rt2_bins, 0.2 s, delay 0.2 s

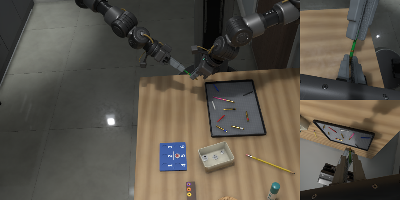R 536 -85 147, 14 81 -57, -85 -19 -49, 12. L 545 -33 120, -10 -56 -82, -98 18 0, 6. Camera 1509 87 1106, -62 -21 -75, -20 97 -10

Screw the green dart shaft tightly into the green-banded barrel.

0 128 128 128 128 128 128 250 128 128 128 128 128 128 255
